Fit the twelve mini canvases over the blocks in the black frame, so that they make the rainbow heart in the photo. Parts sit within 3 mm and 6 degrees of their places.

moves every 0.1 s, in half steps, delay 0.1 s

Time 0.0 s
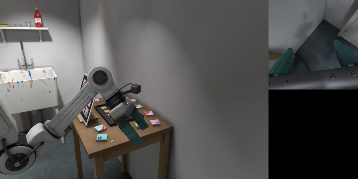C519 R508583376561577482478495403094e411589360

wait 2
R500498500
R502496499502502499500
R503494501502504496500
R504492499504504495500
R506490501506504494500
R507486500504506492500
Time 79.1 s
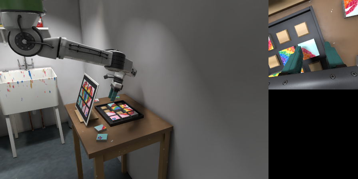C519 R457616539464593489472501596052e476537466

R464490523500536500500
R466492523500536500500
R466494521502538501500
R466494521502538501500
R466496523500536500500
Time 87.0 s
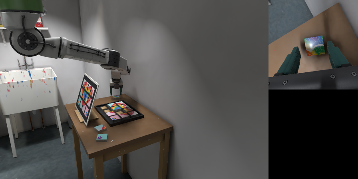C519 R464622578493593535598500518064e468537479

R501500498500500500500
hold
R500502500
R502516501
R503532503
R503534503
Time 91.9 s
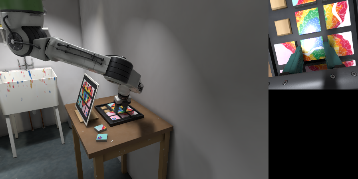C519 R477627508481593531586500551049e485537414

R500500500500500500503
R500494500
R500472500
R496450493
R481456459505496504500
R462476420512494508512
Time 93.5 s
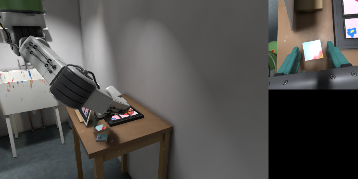C519 R454622461467585542579500562064e458537363

R501500498
hold
hold
R501516502
R503532503498498501500
R501532502
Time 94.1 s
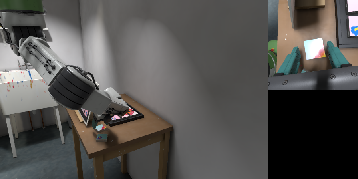C519 R454625461467585541578500562064e459539364

R500522500
R500512500
hold
R500500500
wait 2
R500498500500500500477
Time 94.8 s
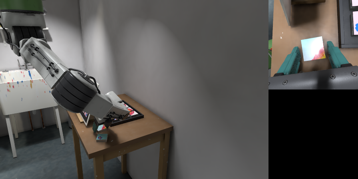C519 R454628461466585540578501563064e459541365

hold
R500500500
hold
hold
hold
R500486500500500500490
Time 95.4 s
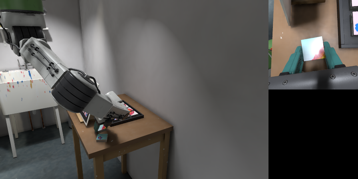C519 R454628461466585540578501563050e459541365

R500460500500500500490
R512448522504502501500
R531456564509506505500
R540470598510508507500
R529476611509508505500
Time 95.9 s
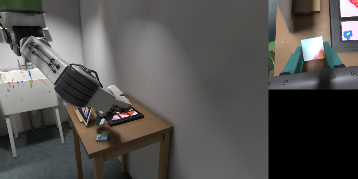C519 R459619469466583544579500561049e465539371

R512482614506508502500
R498488616502510499500e551512588
R489496612499510498500
R482504603495508496500
R479512590493508496500
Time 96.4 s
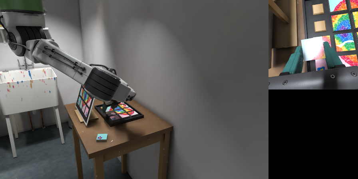C519 R460616499468582548584500554049e478541395

R482516574493506494500
R488514548495504494500
R493508523
hold
hold
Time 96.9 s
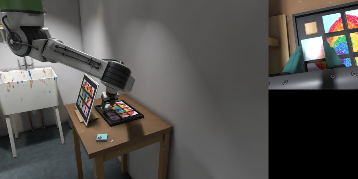C519 R456619513473585546586499551049e483541409

hold
R499512498498500501500
R499524498498502501500
R499526498
R501522498
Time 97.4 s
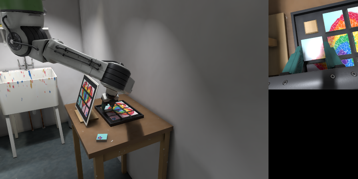C519 R456623513473585545586501551049e482543410

R502518501
R500514500
hold
hold
R500500500
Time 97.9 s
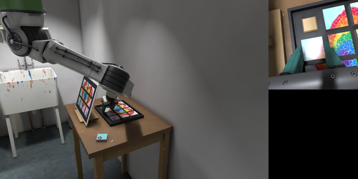C519 R456626513473585545586501551049e481545410

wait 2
R500500500500500500510
R500500500500500500503
R500486500
R500460500
R506452479500492500500
R521468444501476498500
R530484415499466498512
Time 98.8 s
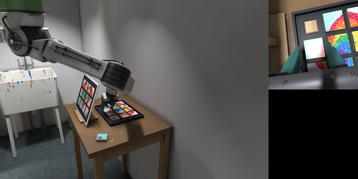C519 R457619510471585544584500554052e482540405

R531490405497462497500e482492434
R529492404497462497500
R527492404495462496500
R523492403495462494500
R517494403495460494500
